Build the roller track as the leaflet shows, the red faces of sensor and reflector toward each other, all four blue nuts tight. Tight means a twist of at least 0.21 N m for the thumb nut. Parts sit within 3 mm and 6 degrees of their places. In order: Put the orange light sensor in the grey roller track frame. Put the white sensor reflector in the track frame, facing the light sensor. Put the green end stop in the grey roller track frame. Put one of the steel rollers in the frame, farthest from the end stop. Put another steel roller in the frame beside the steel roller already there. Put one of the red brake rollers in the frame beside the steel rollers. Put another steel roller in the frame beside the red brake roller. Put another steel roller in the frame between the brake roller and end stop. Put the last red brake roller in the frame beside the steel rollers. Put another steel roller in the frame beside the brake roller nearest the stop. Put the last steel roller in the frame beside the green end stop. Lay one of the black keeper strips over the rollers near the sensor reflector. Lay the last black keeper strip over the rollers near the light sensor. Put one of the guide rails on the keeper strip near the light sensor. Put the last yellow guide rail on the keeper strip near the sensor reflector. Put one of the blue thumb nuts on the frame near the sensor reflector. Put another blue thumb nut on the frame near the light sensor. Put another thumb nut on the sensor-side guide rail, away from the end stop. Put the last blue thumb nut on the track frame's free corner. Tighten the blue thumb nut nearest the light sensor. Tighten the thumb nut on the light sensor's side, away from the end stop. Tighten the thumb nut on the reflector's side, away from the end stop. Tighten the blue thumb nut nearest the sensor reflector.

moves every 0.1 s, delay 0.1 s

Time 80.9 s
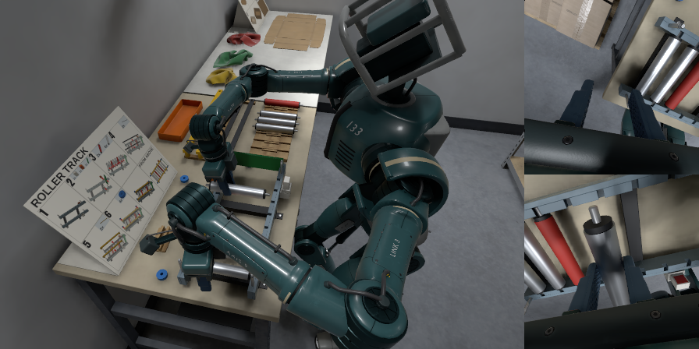C545 R478677405521598496522499598029e495630474 L472656334500600500501500600045e536615295

R495529488
R497522497
R498515500
R499509500
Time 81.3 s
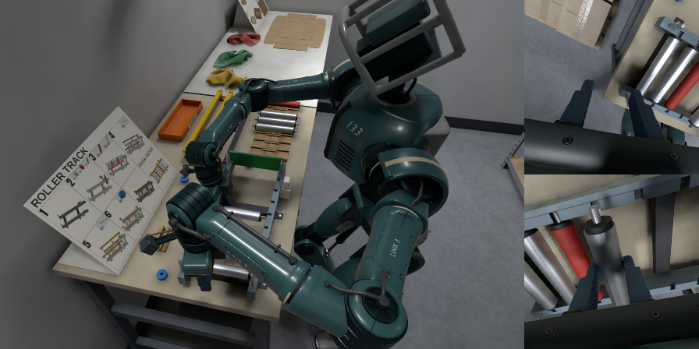C545 R476688399521598496522500598029e496634470 L472656334500600500501500600045e536615295

R500505500
R500502501
hold
hold
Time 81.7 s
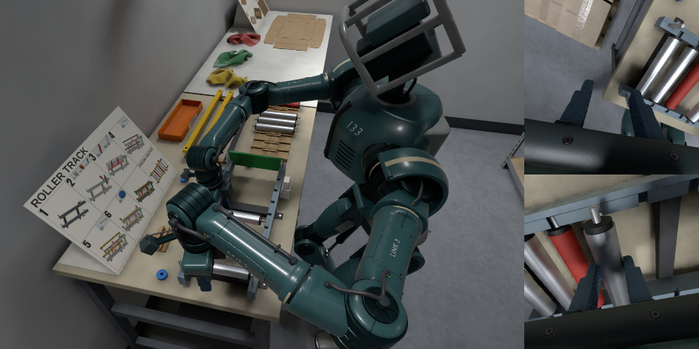C545 R476690399521598495522500598029e496635470 L472656334500600500501500600045e536615295

hold
R503504498
R506509497
R505511498
R501510500
